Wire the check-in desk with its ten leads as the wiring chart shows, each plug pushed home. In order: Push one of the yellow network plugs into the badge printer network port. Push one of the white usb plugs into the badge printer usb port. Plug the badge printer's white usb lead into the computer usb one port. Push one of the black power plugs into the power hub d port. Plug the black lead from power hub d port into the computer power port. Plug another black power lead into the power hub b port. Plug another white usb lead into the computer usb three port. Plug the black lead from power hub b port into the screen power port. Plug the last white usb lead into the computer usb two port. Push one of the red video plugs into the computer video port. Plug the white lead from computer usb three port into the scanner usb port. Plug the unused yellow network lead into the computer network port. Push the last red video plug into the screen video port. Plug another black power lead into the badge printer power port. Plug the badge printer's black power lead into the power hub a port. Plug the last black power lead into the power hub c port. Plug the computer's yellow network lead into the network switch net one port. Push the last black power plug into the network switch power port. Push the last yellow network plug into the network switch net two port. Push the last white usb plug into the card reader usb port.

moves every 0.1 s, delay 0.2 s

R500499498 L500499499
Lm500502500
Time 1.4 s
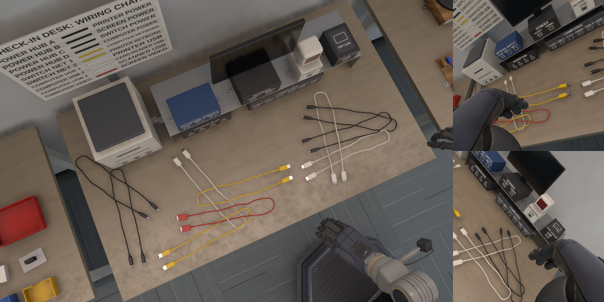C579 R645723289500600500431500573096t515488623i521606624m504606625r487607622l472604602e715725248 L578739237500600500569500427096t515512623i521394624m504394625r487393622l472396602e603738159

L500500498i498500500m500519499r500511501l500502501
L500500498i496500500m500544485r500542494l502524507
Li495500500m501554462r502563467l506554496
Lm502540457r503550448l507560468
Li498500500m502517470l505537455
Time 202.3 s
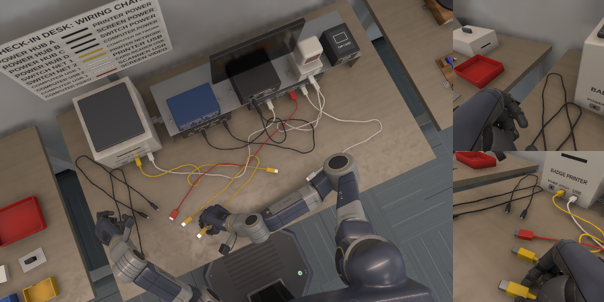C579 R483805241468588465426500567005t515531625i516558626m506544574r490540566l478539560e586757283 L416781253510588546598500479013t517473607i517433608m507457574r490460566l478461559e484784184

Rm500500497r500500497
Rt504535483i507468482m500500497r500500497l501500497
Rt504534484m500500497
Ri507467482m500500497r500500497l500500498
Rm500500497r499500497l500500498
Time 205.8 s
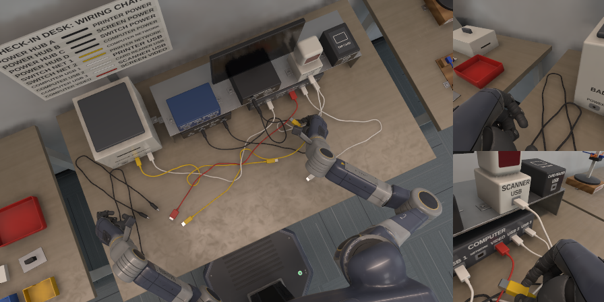C579 R561789333466588533570500571002t517534624i516557626m507545563r490544556l478542551e629752262 L417781253510588546598500479013t517473607i517433608m507457574r490460566l478461559e484785184

R486517520501523500500e455510527
R493524506501517499500e471511510
R497524501501510500500t503530487i506469484e482509503
R496515506501504500500t503527488i506472486r500500499
R496507508t502519493i504480491m500500499l500500499
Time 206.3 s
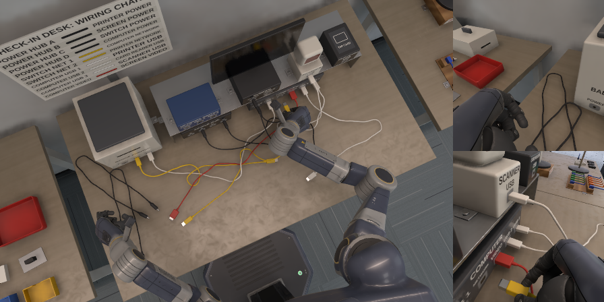C579 R556800343481588543592500540002t517533624i516557626m507545563r490544556l478542551e609758274 L416781253510588546598500479013t517473607i517433608m507457574r490460566l478461559e484785184

Rt501516495i503483494
hold
Rl501500500
R500499499
R499499502500500499500
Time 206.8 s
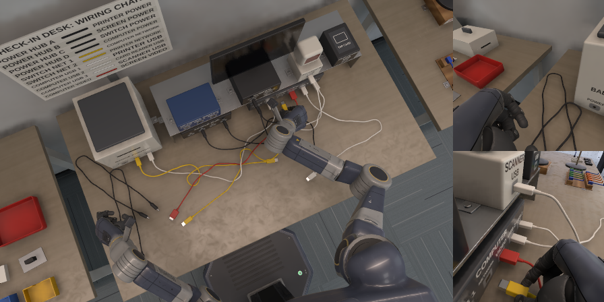C579 R555802345482588544592500539003t516533624i516557626m507545562r490543555l478542550e607758275 L417781253510588546598500479013t517473607i517433608m507457574r490460566l478461559e484785184

R498498505501500498500
R497498507501500497500
R497498507501500498500
R497499506501500499500
R498499505
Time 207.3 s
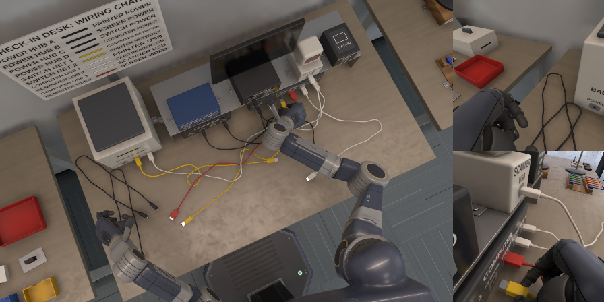C579 R553801348485588544592496539003t516533624i516557626m507545562r490544555l478542550e604757278 L416781253510588546598500479013t517473607i517433608m507457574r490460566l478461559e484785184

R498499505
R497499506
R497498505
R497499503t502520493i503479491m500500501
Rt503523492i504476489
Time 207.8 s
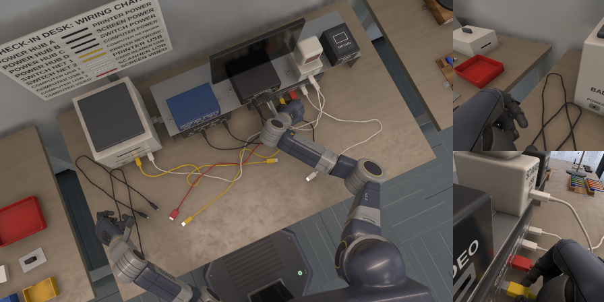C579 R553801351485588545592496539003t515533624i516557626m507545562r490544555l478542550e602756279 L417780253510588546598500479013t517473607i517433608m507457574r490460566l478461559e484785184

Rt503525490i501472486
Rt505528488i498469483
Rt508531486i504466481
Rt508533484i506466480
R500499499t508533484i506467481
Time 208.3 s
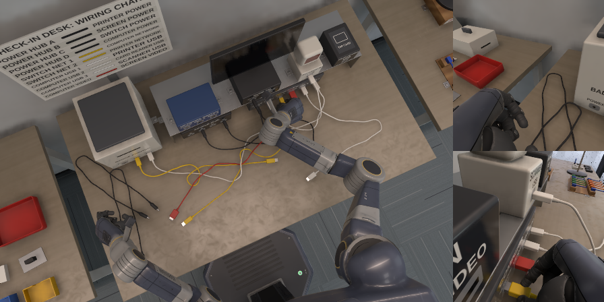C579 R552801352485588545592496539002t513534624i516557626m507545563r490544555l478542550e601756280 L416781253510588546598500479013t517473607i517433608m507457574r490460566l478461559e484785184

R499499500t507525490i505474488
R498499502t507517494i503482492m500500499
R497499503t507518494i503481492
R497499504t507522492i504477490
Rt508525490i505473487
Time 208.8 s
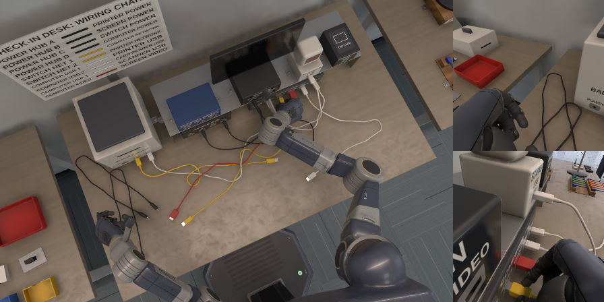C579 R551801352485588545592496539003t514534624i516558626m507545562r490544555l478542550e601756280 L417780253510588546598500479013t517473607i517433608m507457574r490460566l478461559e484785184

Rt508528488i506470485m500500501
Rt509531486i507467483
Rt509533484i507466481
R498500503
R498500504
R497500505t510532485
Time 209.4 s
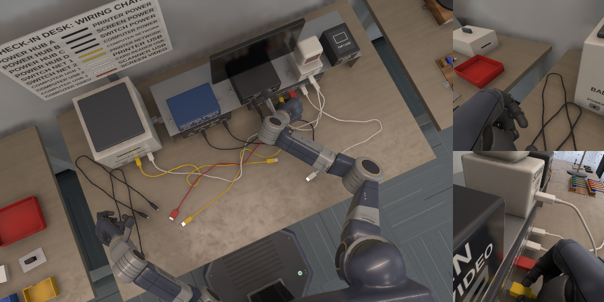C579 R551801353486588545592496539002t513534624i516557626m507545563r490544555l478542550e600756280 L417781253510588546598500479013t517473607i517433608m507457574r490460566l478461559e484785184

R497500507
R496500507
R497500506
hold
hold
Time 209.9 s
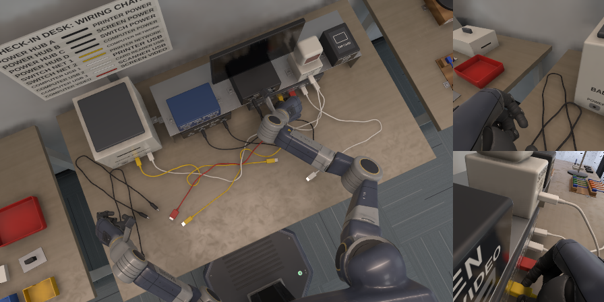C579 R551801354486588544592496539002t513534624i516557626m507545563r490544555l478542550e599755281 L417781253510588546598500479013t517473607i517433608m507457574r490460566l478461559e484785184

R497499505
hold
R497499505
Rt512532485
R499499500e502497502
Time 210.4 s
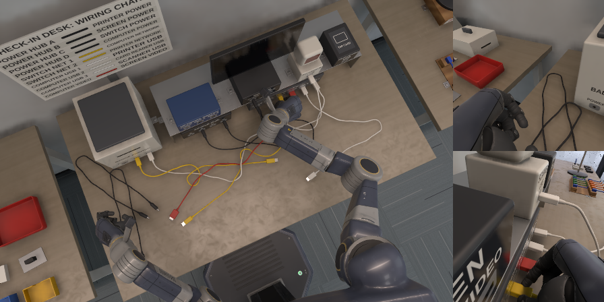C579 R551801354486589544592496539002t513534624i516557626m507545563r490544555l478542550e599755281 L417780253510588546598500479013t517473607i517433608m507457574r490460566l478461559e484785184

R501499496t509525490i505474488
Rt502509498i501491497
R500499497t498499500i499501500
Rt499498500i500502500
R500499498t499497499i500502499
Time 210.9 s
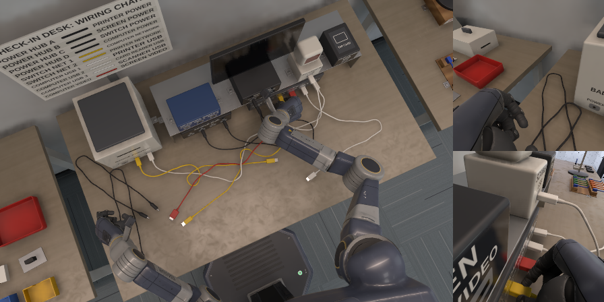C579 R551801354485588545592496539004t513533624i516559626m507545563r490544555l478542550e601755281 L416781253510588546598500479013t517473607i517433608m507457574r490460566l478461559e484785184

Rt500496499i500503499
Rt499498500
Rt500499500
R501498499t501500501m500500503r500499502l500500503
R502494497t502501501m500499506r500498506l500499503
R504488491t502495501i500506500m500499504r500496506l501498506
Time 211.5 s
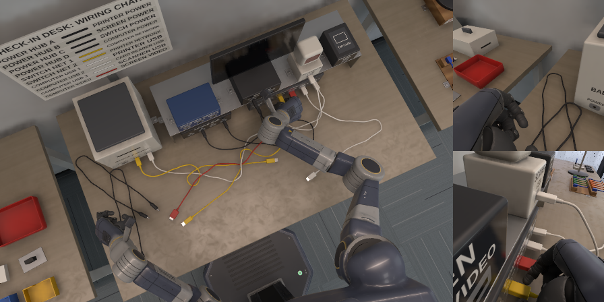C579 R551801353485588545592496539010t512530623i515563625m507545563r490543555l478542550e601755281 L416781253510588546598500479013t517473607i517433608m507457574r490460566l478461559e484785184

R510482473500498500500t501494500m499499506r500498506l500499503
R513479455500494500500t501495500m499500505r500500504l501498503e530504480
R501482448500487500500m500500505r500501503l501498503e529503480
R485489448500481500500r500500502l501499503e521503483
R473495453499477500500m500500502r500500502e514501489
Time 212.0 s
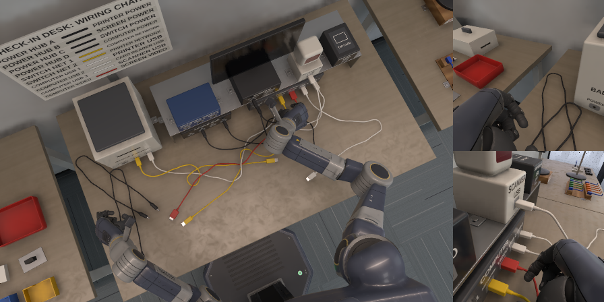C579 R555793339482588544589496545017t515524624i516570625m506544572r490540564l479539557e612757273 L417780253510588546598500479013t517473607i517433608m507457574r490460566l478461559e484785184

R467497458499474500500e510497495
R466498460499472500500l500500501e510494499
R466497461499470501500e510491501
R466497464499469501500e509488504
R465498466499469500500e505486508
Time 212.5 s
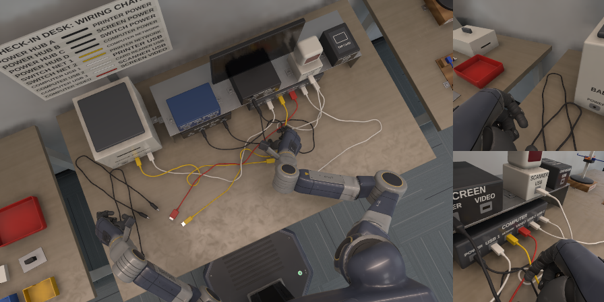C579 R538790314464588530558496581017t515524624i516570625m506544574r490541566l479539559e619755270 L416781253510588546598500479013t517473607i517433608m507457574r490460566l478461559e484785184

R463499470499469500500e500485512
R460501473499469501500e496485515
R458501475499469501500e491485519
R457501478499469501500e486483522
R456501479499469501500e480481524
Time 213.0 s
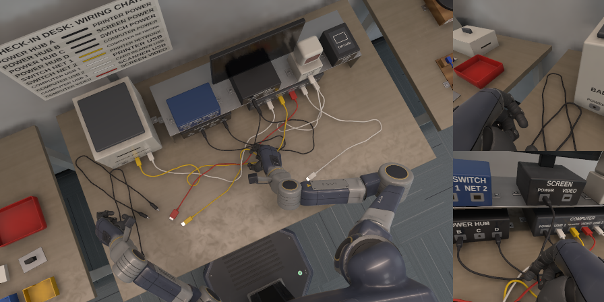C579 R517790296453588503502498600017t515524624i516570625m506544574r490541566l479539560e617747278 L417781253510588546598500479013t517473607i517433608m507457574r490460566l478461559e484785184

R455501478500469500500e473479527
R453501477500470500500e465477528
R452502477499471500500e458474527
R451501476499472501500e451473524
R449502475500473501500e443470521
